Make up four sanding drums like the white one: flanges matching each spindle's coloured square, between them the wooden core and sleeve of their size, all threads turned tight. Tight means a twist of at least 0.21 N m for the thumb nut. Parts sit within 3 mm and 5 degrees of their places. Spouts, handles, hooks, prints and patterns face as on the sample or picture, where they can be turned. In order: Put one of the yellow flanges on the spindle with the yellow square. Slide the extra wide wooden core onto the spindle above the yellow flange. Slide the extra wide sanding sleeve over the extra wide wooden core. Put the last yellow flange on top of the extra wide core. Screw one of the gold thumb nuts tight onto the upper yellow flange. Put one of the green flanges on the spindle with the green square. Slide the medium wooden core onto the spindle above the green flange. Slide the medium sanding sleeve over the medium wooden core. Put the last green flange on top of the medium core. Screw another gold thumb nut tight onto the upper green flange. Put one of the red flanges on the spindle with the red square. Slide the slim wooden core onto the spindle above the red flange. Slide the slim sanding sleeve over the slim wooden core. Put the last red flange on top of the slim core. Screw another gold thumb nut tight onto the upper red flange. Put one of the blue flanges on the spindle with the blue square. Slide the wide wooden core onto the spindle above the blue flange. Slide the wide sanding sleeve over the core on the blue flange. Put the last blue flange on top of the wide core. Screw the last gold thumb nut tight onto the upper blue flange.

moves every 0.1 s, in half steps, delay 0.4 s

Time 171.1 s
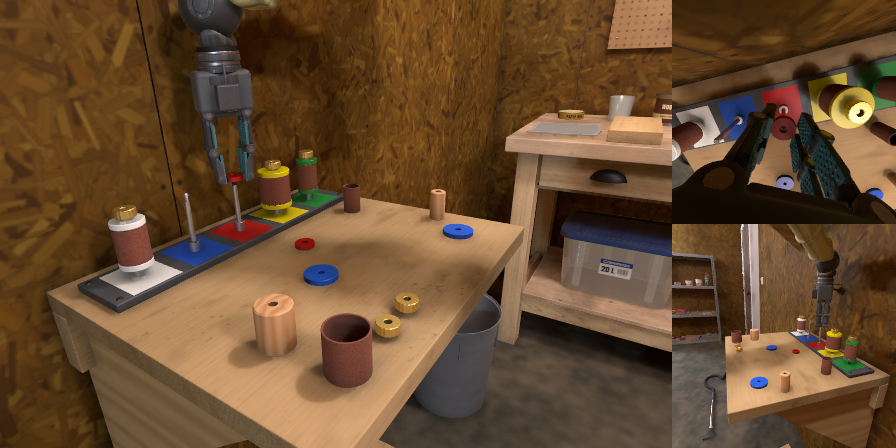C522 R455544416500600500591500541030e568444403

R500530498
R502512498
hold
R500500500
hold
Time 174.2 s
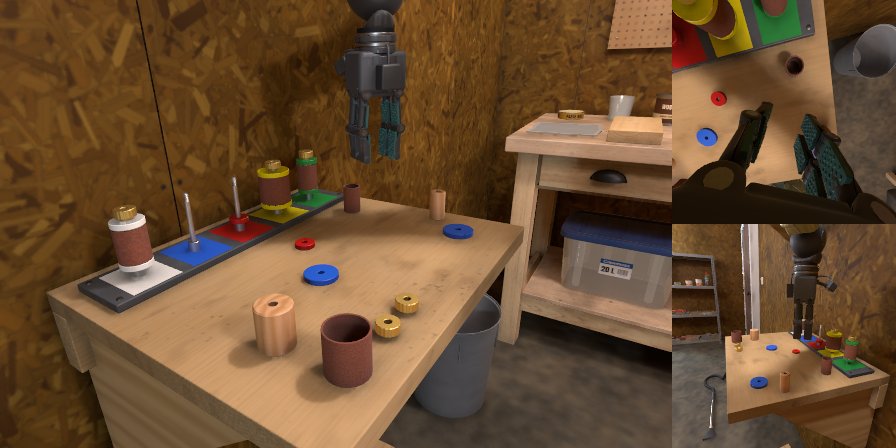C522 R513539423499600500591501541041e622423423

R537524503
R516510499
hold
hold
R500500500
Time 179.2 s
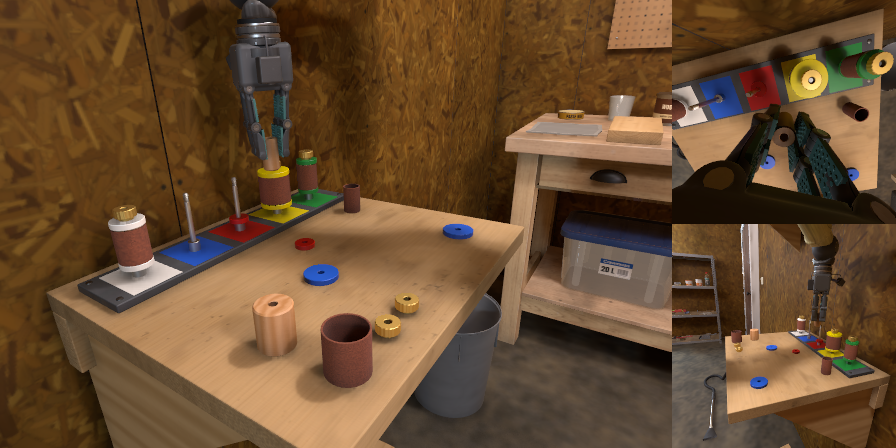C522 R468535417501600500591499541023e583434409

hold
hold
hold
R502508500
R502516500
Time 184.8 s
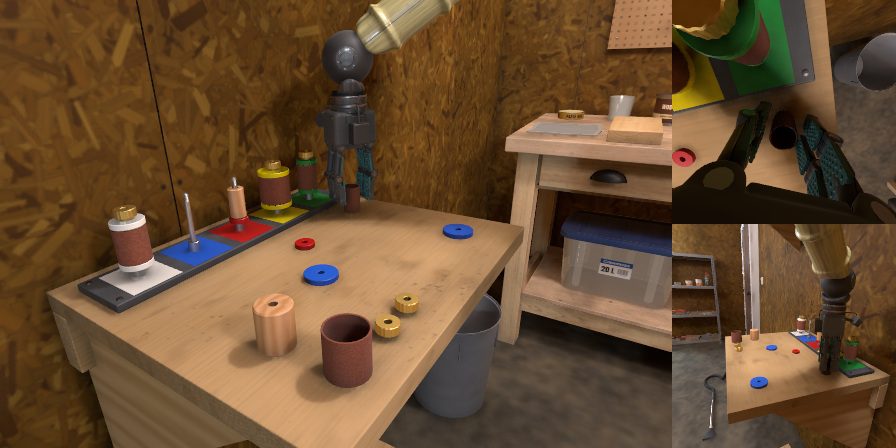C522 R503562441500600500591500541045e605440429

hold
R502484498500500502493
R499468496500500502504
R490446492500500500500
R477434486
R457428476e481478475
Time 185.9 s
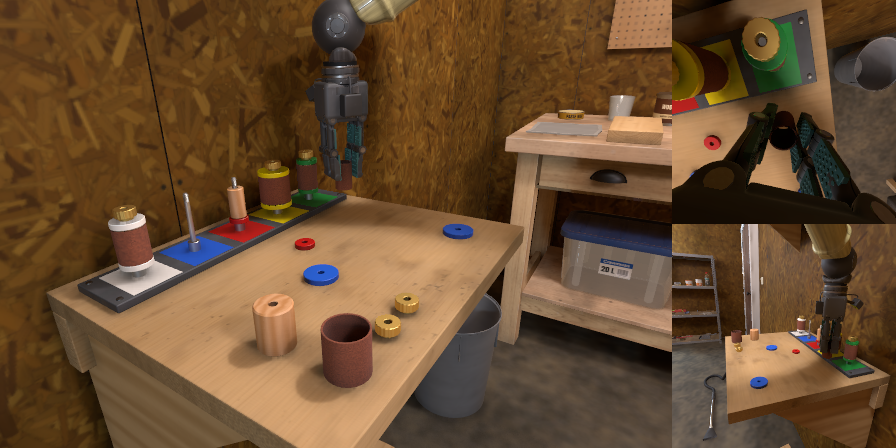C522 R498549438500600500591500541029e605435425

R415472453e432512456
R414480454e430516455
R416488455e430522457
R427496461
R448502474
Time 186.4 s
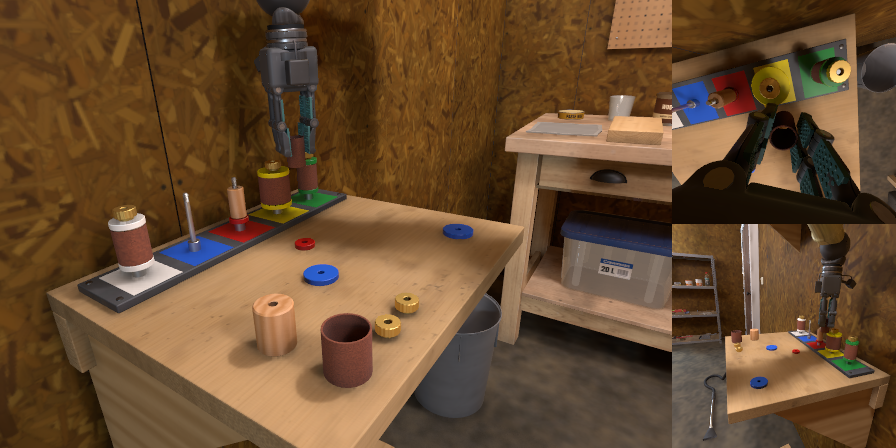C522 R477536428501600500591500541029e589434415

R466504482
R486504491
R497500496
hold
hold
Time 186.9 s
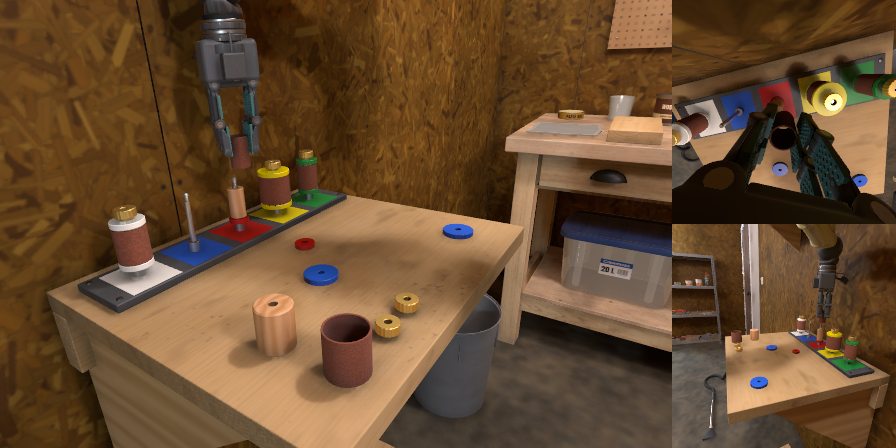C522 R457533417501600500591499541029e572440404

R500512500
R500524498
R500532498
R500532500
R500528500
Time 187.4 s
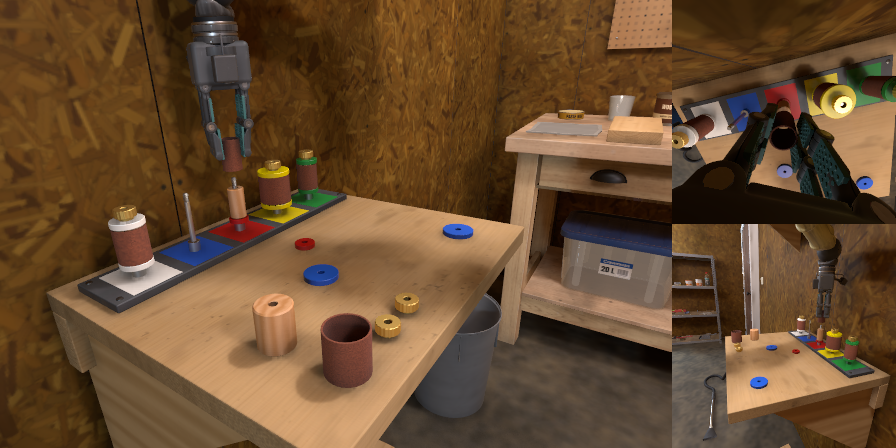C522 R455534416500600500591500541029e570441402

R500524498
R500528498e495514505
R500538498e493520507
R500550500e491522508
R500554500e491522504
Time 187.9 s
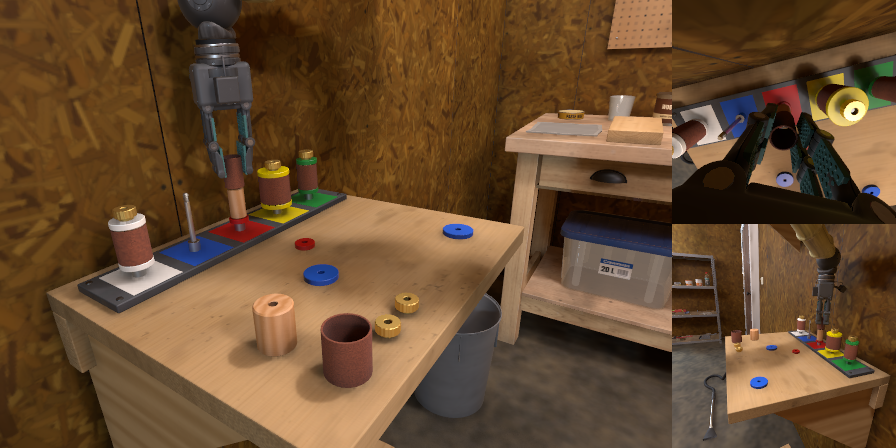C522 R455542416500600500591500541029e569444403

R500544500e493518503
R500532500e494514501
R500518500e496506501
Re498504500
hold
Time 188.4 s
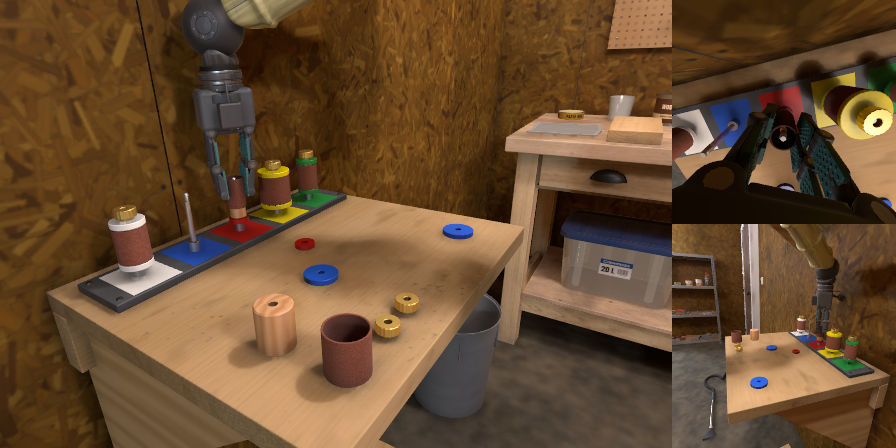C522 R455551416500600499591500541029e567448404

hold
R500506500500500500512
hold
hold
R500498500
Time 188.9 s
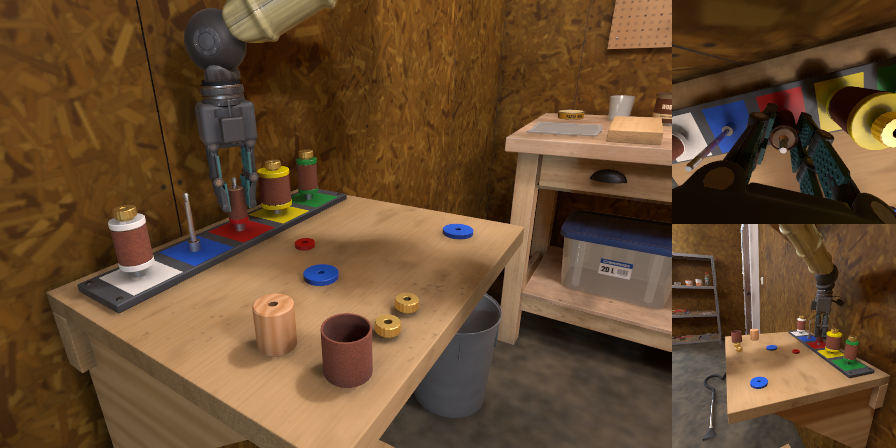C522 R455555416500600500591500541029e566450404

R502492500
R500482498
R500470498
R505448495
R515432493
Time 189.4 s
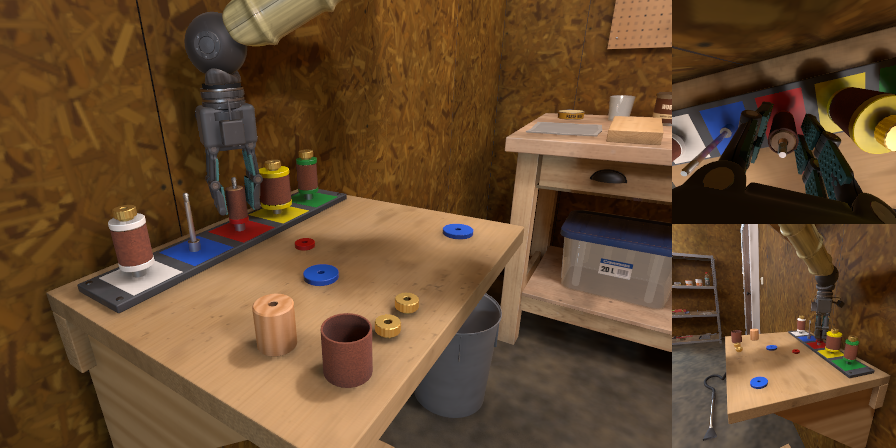C522 R455556416500600500591500541041e566450404

R529438484e535454503
R548460474e545454512
R563494469e548458515
R571524466500500500505e546464515
R571550466e536478515
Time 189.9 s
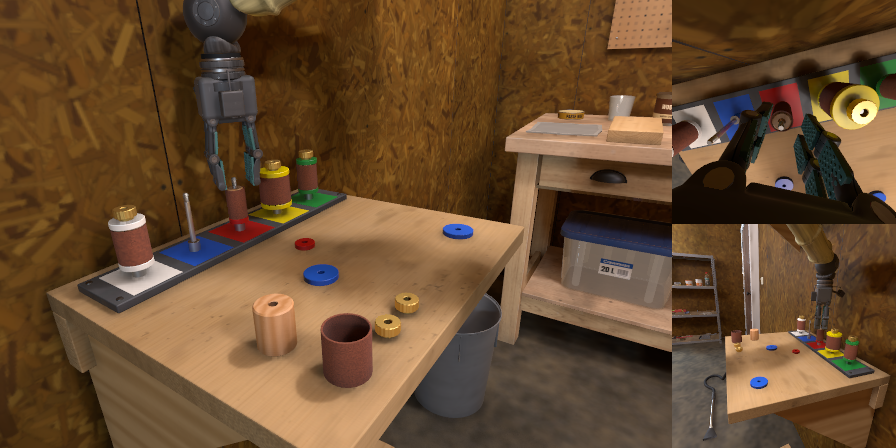C522 R457544415500600500591500541041e569444403

R565564467500500498500e525488513
R554568473e513500512
R542566477e504506509
R529552484
R518534490
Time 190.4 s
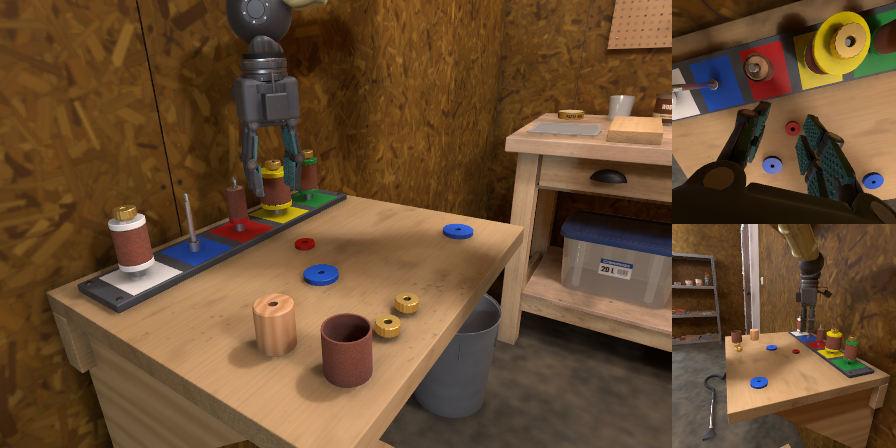C522 R474548407499600500591501541046e581434407

R507514495
hold
hold
hold
R502512500
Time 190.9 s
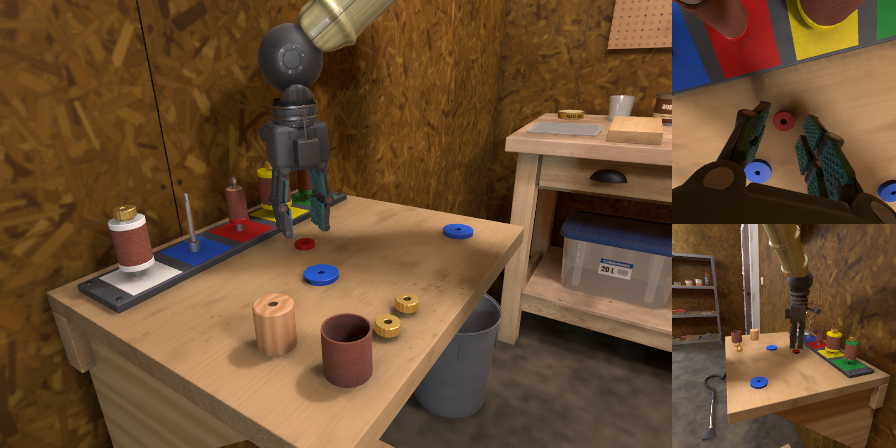C522 R483562403500600500591500541046e582434409

R502526500
R500530498
R498524498
R500514500
R502504500
hold
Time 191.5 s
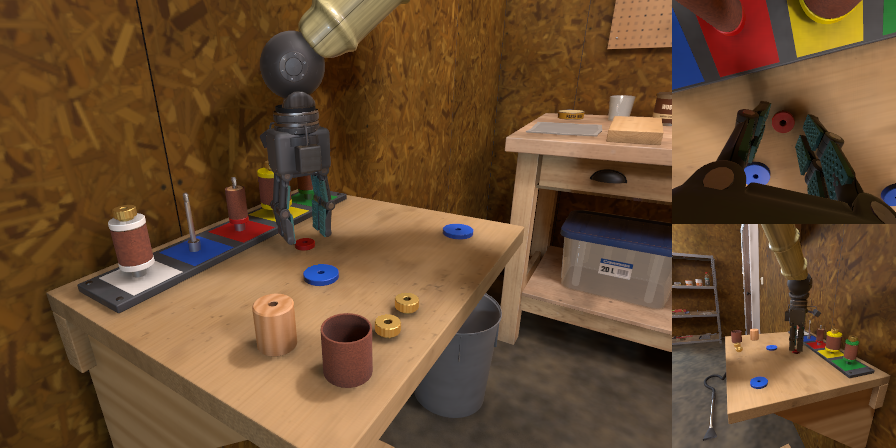C522 R484564403500600500591500541046e581435409

R500498498500500500476
hold
hold
R502500500
hold
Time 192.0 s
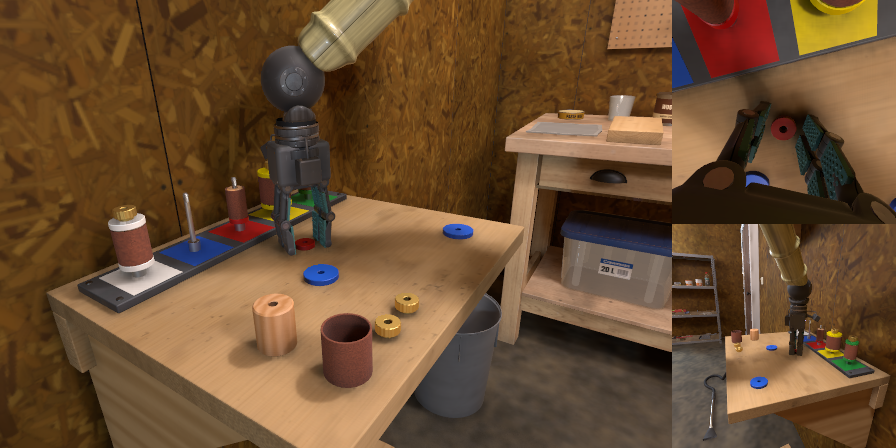C522 R483568403500600500591500541046e580437409

hold
R500500500500500500490
hold
hold
R500500498
hold
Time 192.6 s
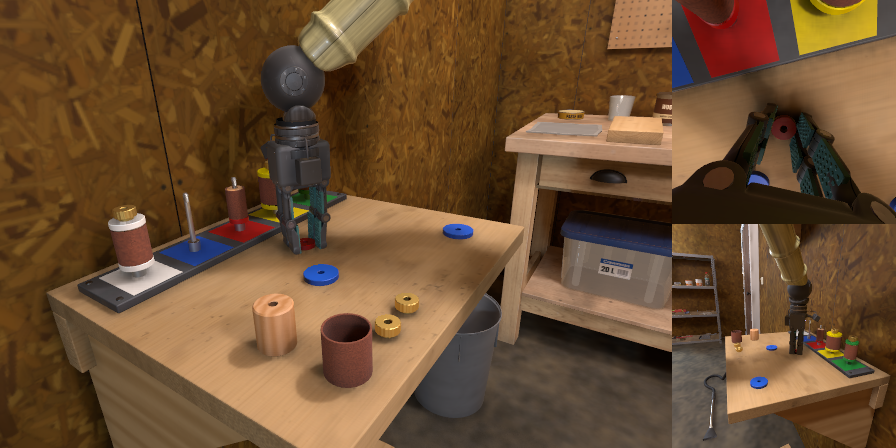C522 R483568403500600500591500541029e580437409

hold
R498486500e507496503
R494468501e511492502
R485446507e512486500
R472430512e507486497
R457418519e501490494
R447416523e494496489
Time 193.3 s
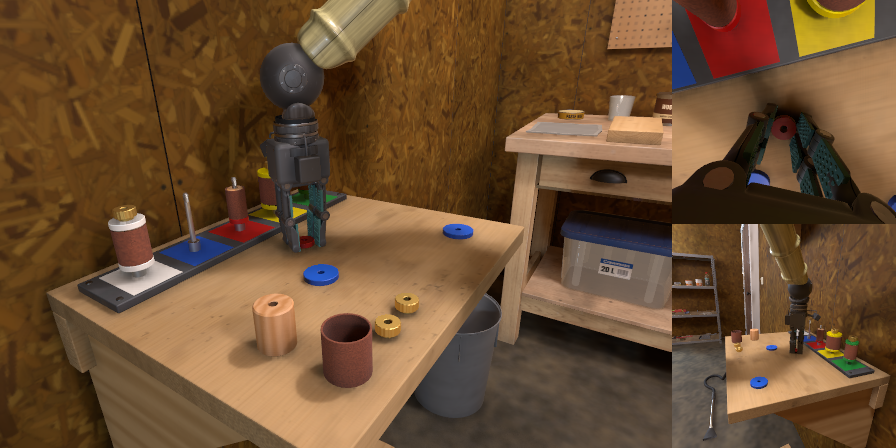C522 R483566403500600500591500541029e580437409

R440422528e483504485
R435430531e472512483
R431450532e460524483
R430472530e454534483
R448498524e460534485
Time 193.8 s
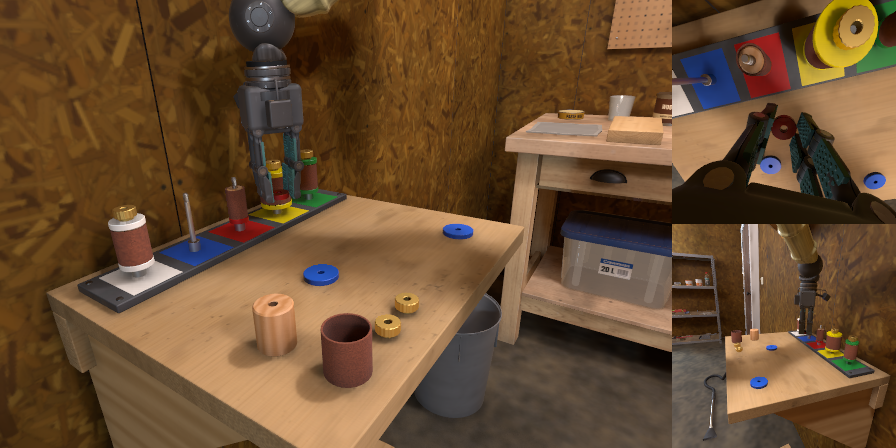C522 R473546408500600499591500541029e581434408

R467512517e474528491
R487510507
hold
hold
R500500498
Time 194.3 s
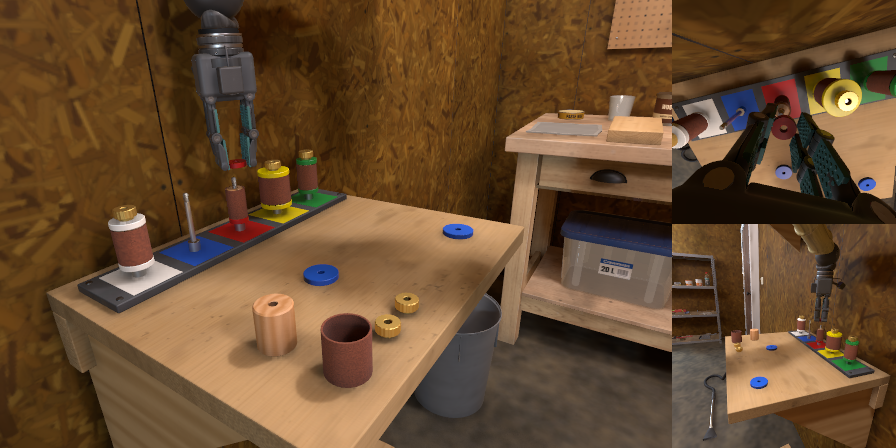C522 R456538415501600499591500541029e571441403

hold
R500510498
R500518498
R500522498
R500522500
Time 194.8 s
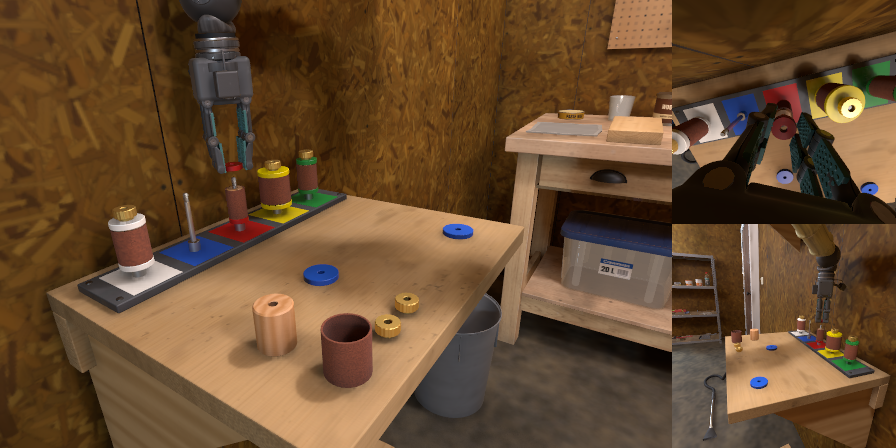C522 R455539416500600500591500541029e569443403

R502524500
R502522498
R500514498
hold
hold
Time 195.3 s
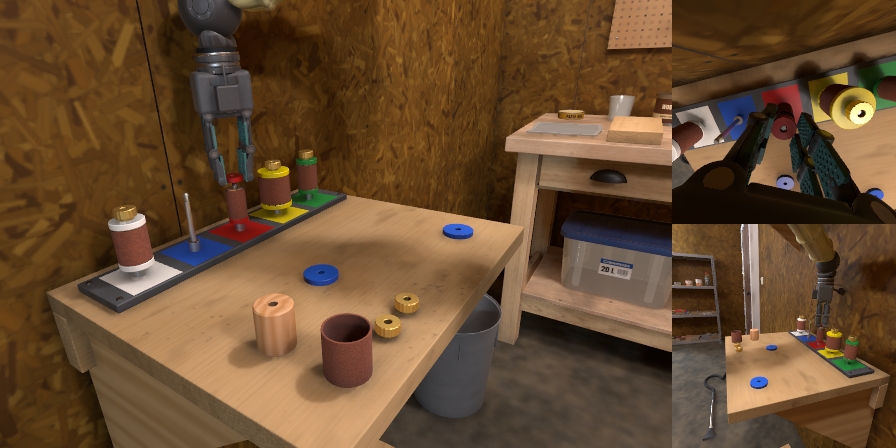C522 R455544416500600500591500541029e568445403

R500500500500500500512
hold
hold
hold
R502496498
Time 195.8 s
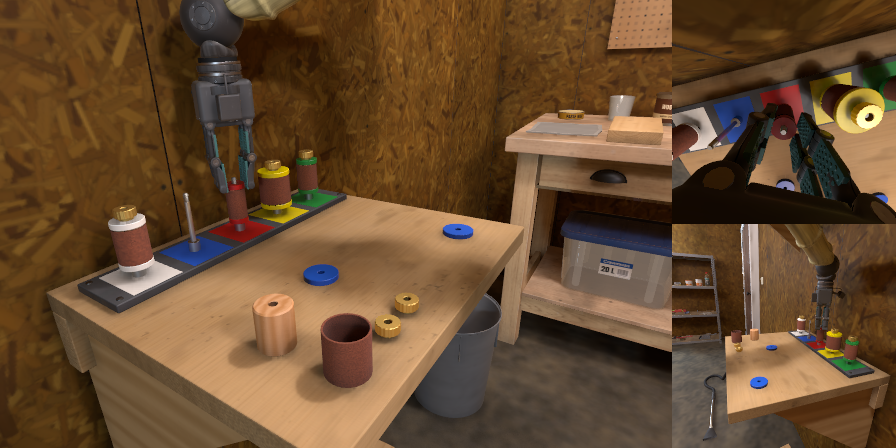C522 R455547416500600500591500541029e567446403

R502490498502494502500
R503480495502486500500
R512470487500476500500
R522466475500468500500e530478517
R539470462500464500500
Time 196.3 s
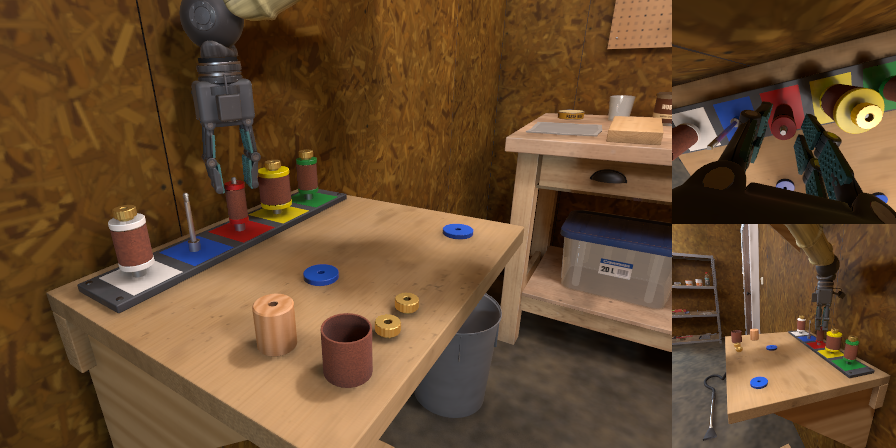C522 R455547416500600500591500542041e567446403

R549480450500462500500
R554490443500464500500
R558498440500462498500
R558504442500462498500e540480519
R558508442500462498500
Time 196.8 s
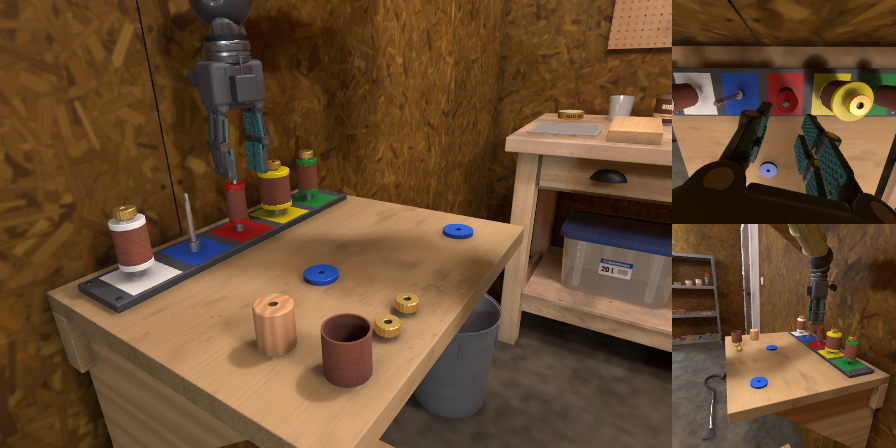C522 R462540410500600500577500564041e574440406

R556510442500462500500
R554512443500462500500
R556516442500462498500e528494517
R556520442500462498500
R554522445498462498500
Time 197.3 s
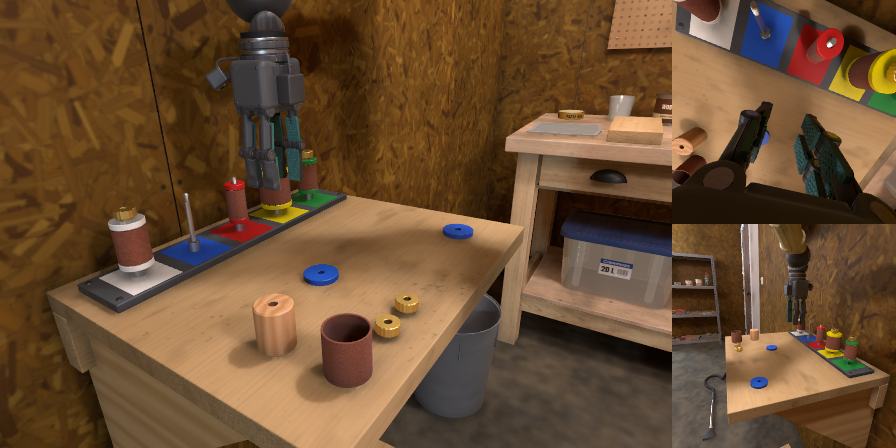C522 R477540394500600501550500587041e585432410

R554524445498464498500
R554524443500462498500e514502511
R552526443500462500500e510504510
R550530445500462500500e508504509
R553532447500462500500e503504507
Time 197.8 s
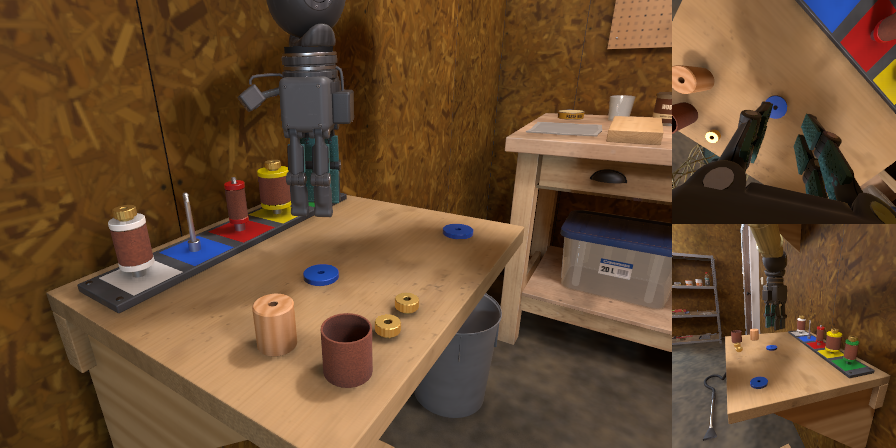C522 R492545379500600500516500599041e592429413

R551534449500464498500e499506506
R548536452500464498500e494508503
R543534457500462498500e493512503
R534530465500462500500e493512505
R524522475500464500500e495514507
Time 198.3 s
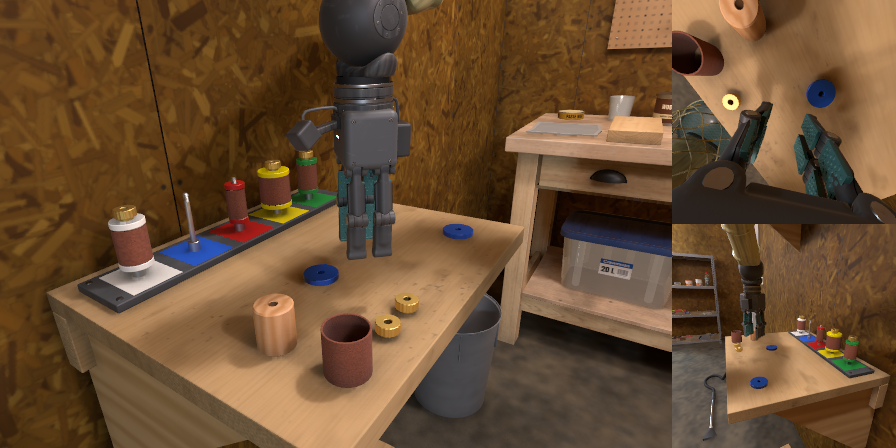C522 R506553365499600500481499598041e595430415

R515516483500468500500
R506506491500480500500
hold
hold
R500500500
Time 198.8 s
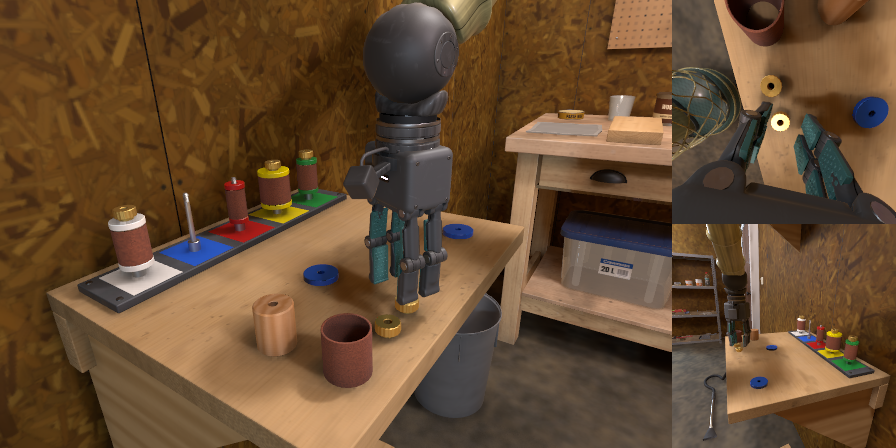C522 R515561356500600501449499586041e593432416

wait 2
R500510500
R500522500
R500528500
R500524500
hold
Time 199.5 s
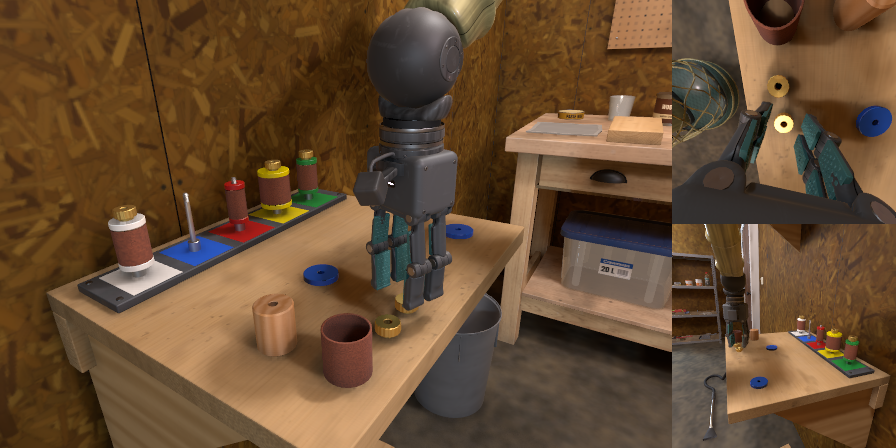C522 R516562355500600500444499583041e593433416

R500502498
R500500498500498500476
R500500500
hold
hold
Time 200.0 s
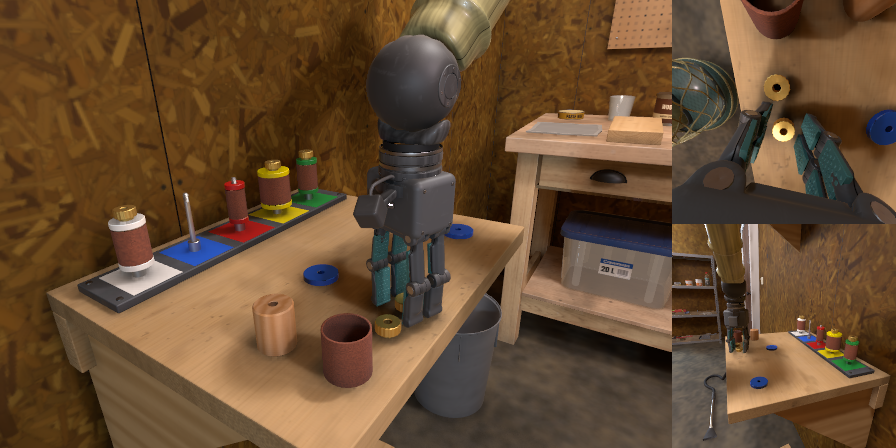C522 R516567355500600500444499583041e590435415

hold
hold
R498486500500498500500
R495470505500494500500e517500513
R481452518500488500500
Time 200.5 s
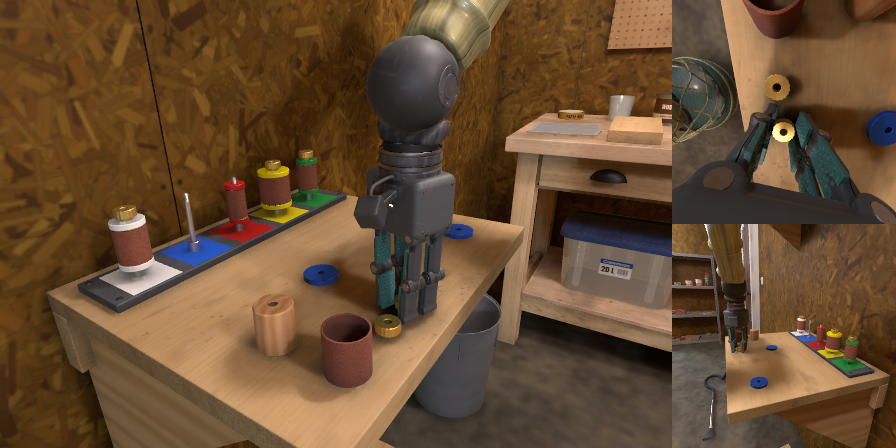C522 R516567355500600500443500582026e590435415

R464444536500482500500
R447444553500476498500
R439450561500472498500e510520522
R433460566500470500500e502526520
R430464571500468502500e497526515
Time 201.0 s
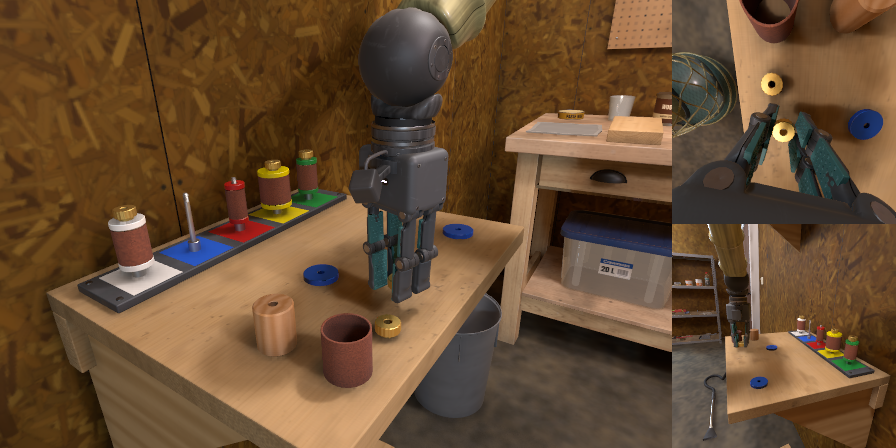C522 R514561357500600500440499580026e593435418

R430468571502466502500e490526510
R428468569502462502500e483528507
R428474571502462502500e478528504
R428478571502462502500e473528499
R428480571500462502500e469528496
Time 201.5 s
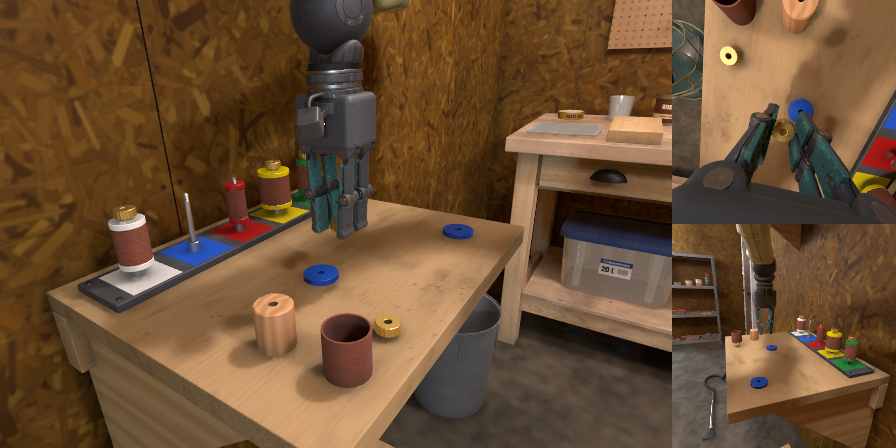C522 R498549373500600499421501562026e595440423

R428480571500464500500e464530493
R426482571502466502500e459532490
R426486571502468502500
R431490566502470502500
R438492559502474502500
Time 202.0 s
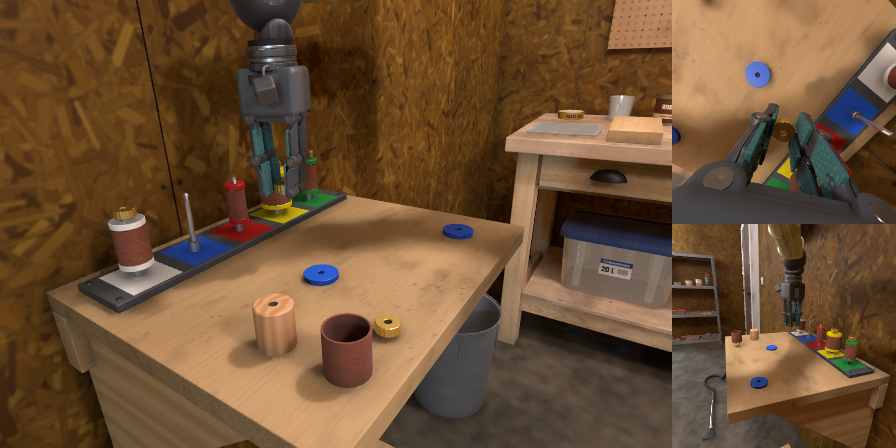C522 R476542395500600499404501527026e589448424

R454494544502480502500
R471498528502484502500
R486498511
hold
hold
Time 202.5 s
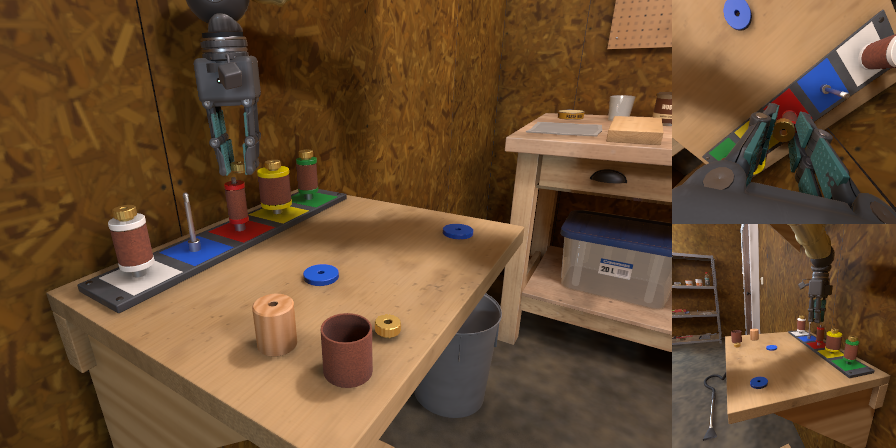C522 R458539413501600499400501500026e577456419

hold
R500508500
R500518498
R500522498
R500518498e499514506
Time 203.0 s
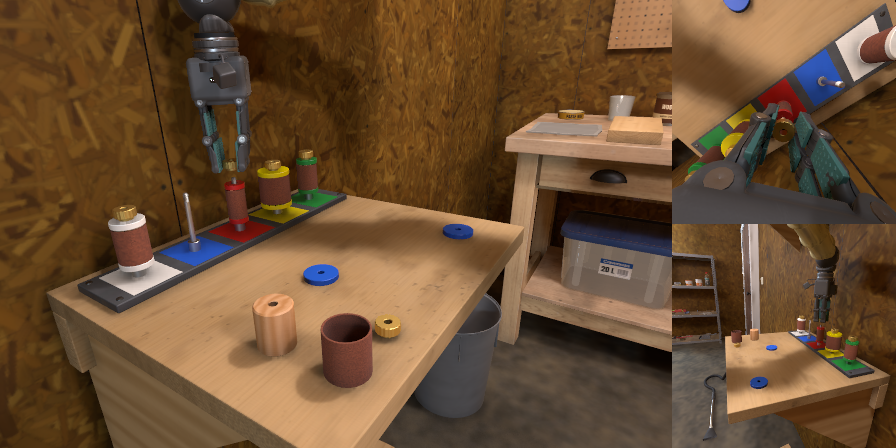C522 R455539415500600500400500495026e574458417

R500510500
hold
R500500498
hold
R500500498500506500500
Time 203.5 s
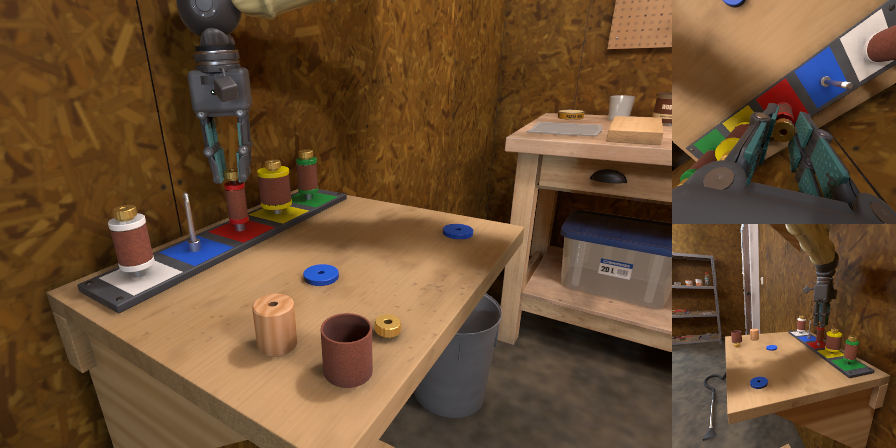C522 R455543415500600500400500495026e573460418

R500500498500536500500
R500500498500568500500
R500500498500590500500e496486489
R500500500498602500500
R500500500498606500500
R500500500500606500500e495478483
